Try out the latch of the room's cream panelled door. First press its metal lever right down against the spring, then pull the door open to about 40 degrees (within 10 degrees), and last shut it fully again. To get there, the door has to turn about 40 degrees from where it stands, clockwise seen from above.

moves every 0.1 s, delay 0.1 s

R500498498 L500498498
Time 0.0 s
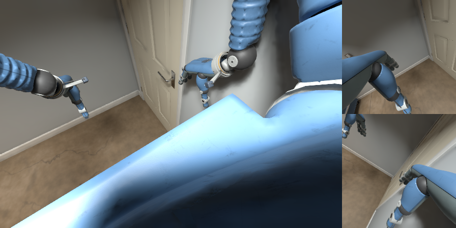C558 R525644370500600500444500583154t526483696i537667699m507668700r478668694e535472353 L378661366500600500556500417154t526517696i537333699m507332700r478331694e383502276 E466557

E504490
E514465
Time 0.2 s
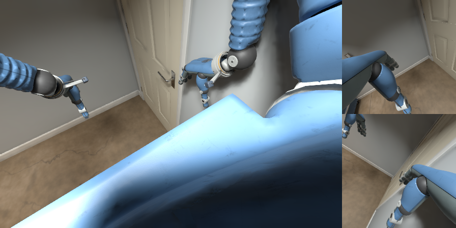C557 R526644370500600500444500583154t526483696i537667699m507668700r478668694e536472353 L378661366500600500556500417154t526517696i537333699m507332700r478331694e383502276 E466556

E526433
E536410
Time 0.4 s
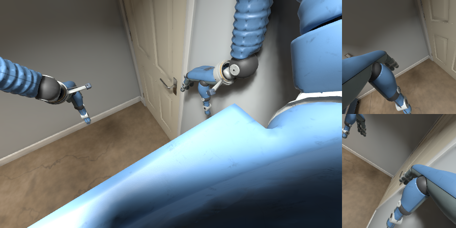C551 R532646367500600500448500585154t526483696i537667699m507668700r478668694e541475350 L384663370500600500553500415154t526517696i537333699m507332700r478331694e385505280 E468550

E537406
E530424
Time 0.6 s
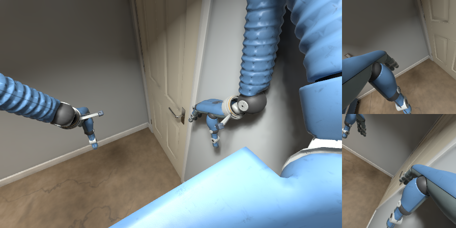C539 R543652362500600500455500589154t526483696i537667699m507668700r478668694e551480344 L397668377500600500545500411154t526517696i537333699m507332700r478331694e390510287 E473539

hold
hold
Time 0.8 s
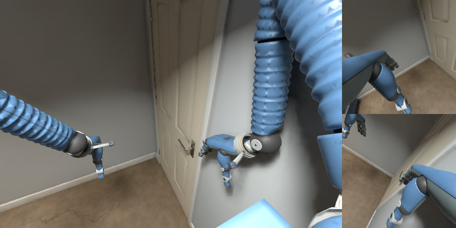C532 R550655359500600500459500591154t526483696i537667699m507668700r478668694e557483340 L405672381500600500541500409154t526517696i537333699m507332700r478331694e393513292 E476531

hold
hold
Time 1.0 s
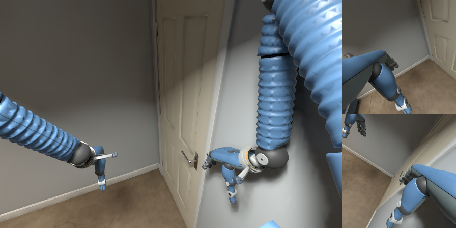C530 R552656358500600500460500592154t526483696i537667699m507668700r478668694e558484340 L406672382500600500540500408154t526517696i537333699m507332700r478331694e394514293 E477530

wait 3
R499500498 L499500497
R499504498e498507501 L499504497e503511503
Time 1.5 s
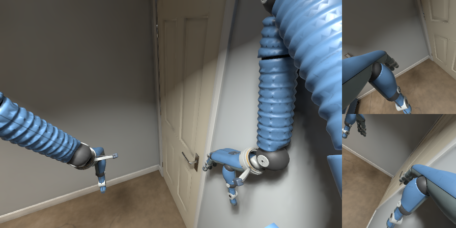C530 R552656358500600500460500592154t526483696i537667699m507668700r478668694e559484340 L406672382500600500540500408154t526517696i537333699m507332700r478331694e394514293 E477529

R499511498e498514501 L499511497e503518503
R500519498e498522501 L499520498e504526503
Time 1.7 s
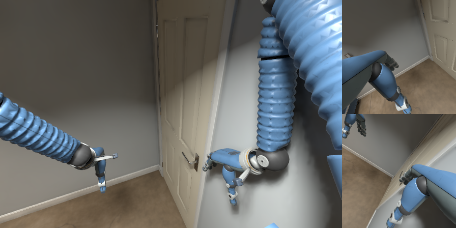C530 R552656358500600500460500592154t526483696i537667699m507668700r478668694e558485340 L406672382500600500540500408154t526517696i537333699m507332700r478331694e394515293 E477529

R500526498e498529503 L499527498e504533504
R500530499e498534505 L499531498e503537505
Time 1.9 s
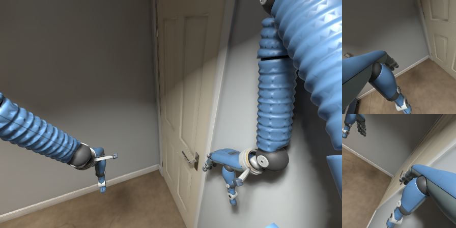C530 R552656358500600500460500592154t526483696i537667699m507668700r478668694e558484340 L406673382500600500540500408154t526517696i537333699m507332700r478331694e394514293 E477529

R499529499e498532504 L500530498e503536504
R499527498e498530502 L500527498e503534504
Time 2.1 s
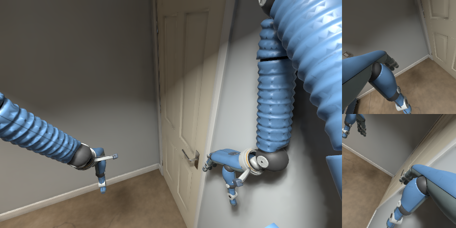C530 R552657358500600500460500592154t526483696i537667699m507668700r478668694e558485341 L406674382500600500540499408154t526517696i537333699m507332700r478331694e394515293 E477529

R499526498e499529502 L499526498e503533503
R500525497e499528501 L499524497e504531503
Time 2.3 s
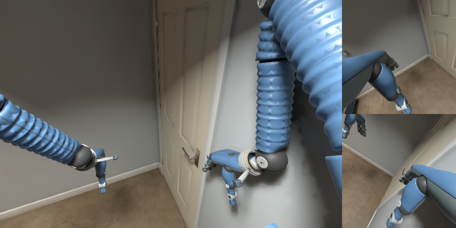C530 R552658358500600500460500592154t526483696i537667699m507668700r478668694e558487341 L406674382500600500540500408154t526517696i537333699m507332700r478331694e394517293 E477529

R500525498e499528501 L499525497e504532503
R500524498e498527500 L499525498e504531503
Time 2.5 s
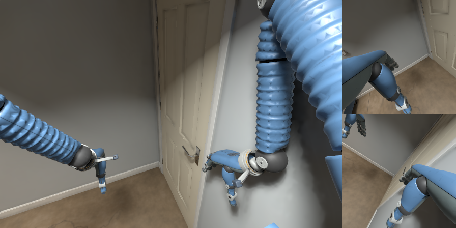C530 R552658358500600500460500592154t526483696i537667699m507668700r478668694e558487341 L406674382500600500540500408154t526517696i537333699m507332700r478331694e393517293 E477529

R500524498e498527500 L499525498e504531503
R500525498e498528501 L499525498e504532503
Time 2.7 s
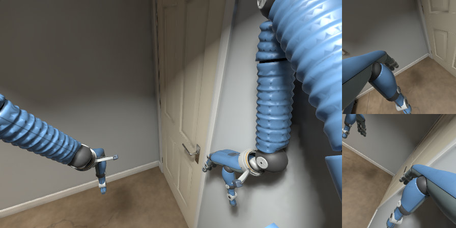C530 R552658358500600500460500592154t526483696i537667699m507668700r478668694e558486342 L406674382500600500540500408154t526517696i537333699m507332700r478331694e393516293 E477529

R500525498e498528501 L499525498e504531503
R499525498e498528501 L499525498e504531503
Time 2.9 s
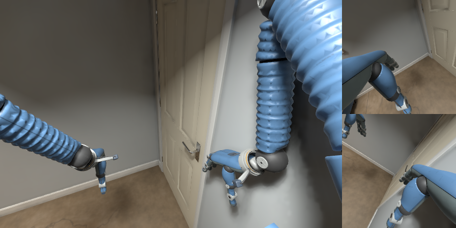C530 R552658358500600500460500592154t526483696i537667699m507668700r478668694e558486341 L406674382500600500540500408154t526517696i537333699m507332700r478331694e393516293 E477529

R499523499e499526500 L500524498e504531503
R499521499e499524498 L500521498e504528503
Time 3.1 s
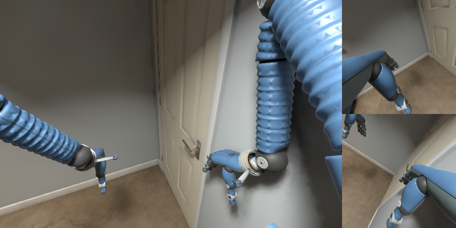C530 R552658358500600500460500592154t526483696i537667699m507668700r478668694e558487342 L406674382500600500540500408154t526517696i537333699m507332700r478331694e393517293 E477529

R500516499e499518495 L500516498e505524501
R500509498e499512495 L499509498e505517501
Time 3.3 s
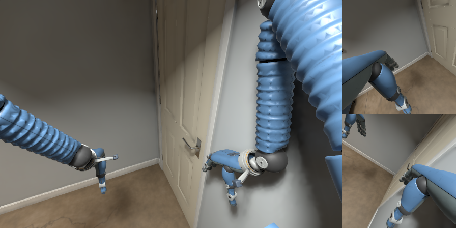C530 R552657358500600500460500592154t526483696i537667699m507668700r478668694e558486341 L406674382500600500540500408154t526517696i537333699m507332700r478331694e393516293 E477529

Le505510502
hold
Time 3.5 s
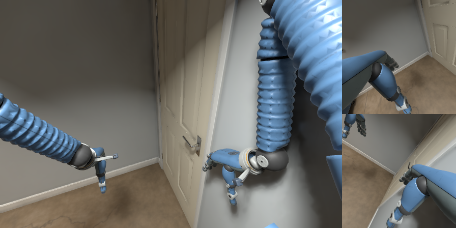C530 R552656358500600500460500592154t526483696i537667699m507668700r478668694e559484340 L406672382500600500540500408154t526517696i537333699m507332700r478331694e394514293 E477529

hold
hold
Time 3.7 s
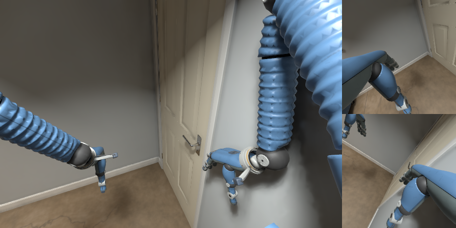C530 R552655358500600500460500592154t526483696i537667699m507668700r478668694e558483340 L406672382500600500540500408154t526517696i537333699m507332700r478331694e394514293 E477529

hold
hold
